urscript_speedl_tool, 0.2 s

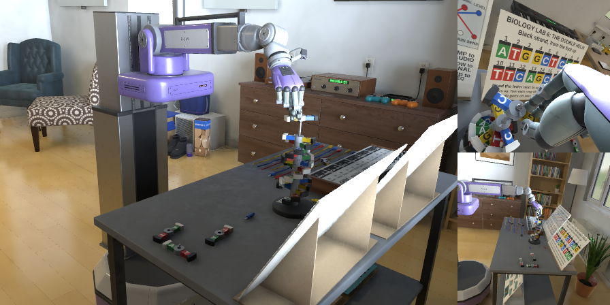R 184 240 1083, 9 100 0, 23 -2 -97, 8, tips 14 36 122, 23 59 122, 6 58 124, -8 28 64, -17 31 56. Base. Camera 525, 1 31 95, 100 -3 0

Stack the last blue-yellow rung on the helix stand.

speedl(in_tool([-0.011, -0.001, 0.114, 0.00, 0.00, 0.00]), a=5)
rq_move(255)
set_thumb([0.000, 0.000, 0.000])
set_index([0.000, 0.000, 0.000])
set_middle([0.000, 0.000, 0.000])
set_ring([0.000, 0.000, 0.000])
set_little([0.000, 0.000, 0.000])
set_base([0.000, 0.000, 0.00])
